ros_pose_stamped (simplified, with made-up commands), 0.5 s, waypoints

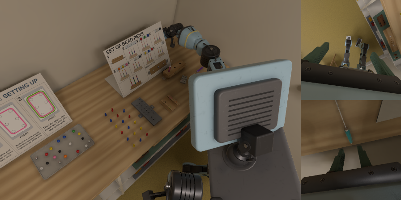R 434 -913 839, 49 -42 -76, 66 75 0, 34. L 340 135 1044, 0 0 -100, 0 -100 0, 110. Base. Camera 455 220 1741, -1 -55 -83, -99 -10 8
right_pose: {position: {x: 0.4342, y: -0.9125, z: 0.8393}, orientation: {x: 0.331, y: 0.879, z: -0.119, w: 0.322}}
right_gripper: {position: 0.0344}
left_pose: {position: {x: 0.3395, y: 0.1353, z: 1.0443}, orientation: {x: 1.000, y: 0.000, z: 0.000, w: 0.001}}
left_gripper: {position: 0.1100}
base: {forward: 0.0000, left: 0.0000, turn_left: 0.000}

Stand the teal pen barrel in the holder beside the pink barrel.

right_pose: {position: {x: 0.4329, y: -0.9098, z: 0.8187}, orientation: {x: 0.327, y: 0.880, z: -0.118, w: 0.323}}
right_gripper: {position: 0.0264}
left_pose: {position: {x: 0.3395, y: 0.1354, z: 1.0443}, orientation: {x: 1.000, y: 0.000, z: 0.000, w: 0.001}}
